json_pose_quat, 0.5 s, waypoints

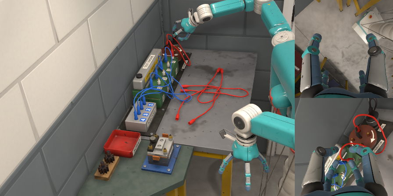R 515 -638 1038, 66 -38 -64, -52 39 -76, 39, tips 0 -26 123, 26 0 123, 0 27 123, -27 0 123. L 328 346 984, 0 -1 -100, -1 -100 1, 126, tips 0 73 123, 73 0 123, 0 -73 123, -73 0 123. Base. Camera 528 1243 1881, 8 -83 -55, -100 -4 -9
{"right": {"position": [0.515, -0.638, 1.038], "rotation": [0.223, -0.423, 0.802, -0.358], "gripper": 0.039, "thumb": [0.000, -0.026, 0.123], "index": [0.026, 0.000, 0.123], "middle": [0.000, 0.027, 0.123], "ring": [-0.027, 0.000, 0.123]}, "left": {"position": [0.328, 0.346, 0.984], "rotation": [0.003, 1.000, -0.003, -0.002], "gripper": 0.126, "thumb": [0.000, 0.073, 0.123], "index": [0.073, 0.000, 0.123], "middle": [0.000, -0.073, 0.123], "ring": [-0.073, 0.000, 0.123]}, "base": [0.000, 0.000, 0.000]}

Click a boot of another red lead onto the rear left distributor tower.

{"right": {"position": [0.547, -0.677, 1.018], "rotation": [0.200, -0.104, 0.958, -0.175], "gripper": 0.038}, "left": {"position": [0.327, 0.346, 0.985], "rotation": [0.000, 1.000, 0.000, -0.001]}, "base": [0.000, 0.000, -0.001]}
